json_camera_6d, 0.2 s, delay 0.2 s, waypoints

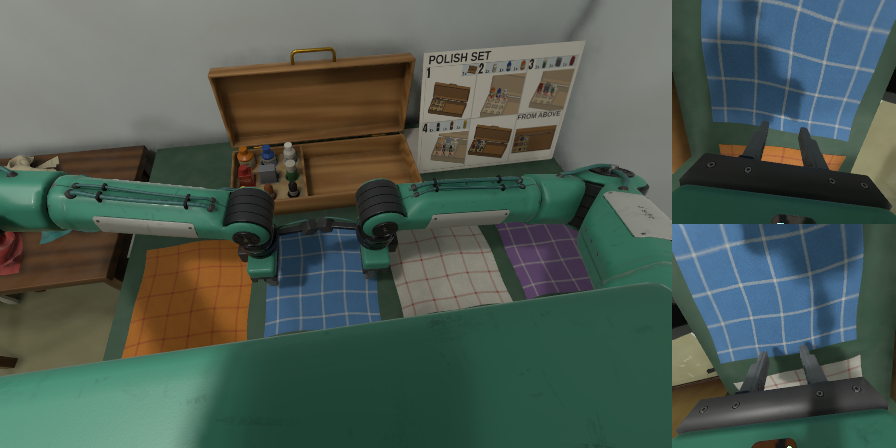R 70 85 632, 0 53 85, -6 -85 53, 45. L -135 100 624, -1 53 85, 7 84 -53, 44. Base. Head -8 58. Camera 1413, 0 -53 -85
{"right": {"position": [0.070, 0.085, 0.632], "rotation": [-0.998, 0.051, -0.028, -0.058, -0.847, 0.529], "gripper": 0.045}, "left": {"position": [-0.135, 0.100, 0.624], "rotation": [0.997, -0.057, 0.044, 0.072, 0.844, -0.532], "gripper": 0.044}, "base": [0.000, 0.000, 0.000], "head": [-0.139, 1.011]}

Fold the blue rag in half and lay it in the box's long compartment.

{"right": {"position": [0.070, 0.087, 0.636], "rotation": [-0.998, 0.050, -0.028, -0.057, -0.847, 0.529], "gripper": 0.045}, "left": {"position": [-0.135, 0.102, 0.628], "rotation": [0.997, -0.067, 0.040, 0.078, 0.843, -0.532], "gripper": 0.044}, "base": [0.000, 0.000, 0.000], "head": [-0.141, 1.011]}
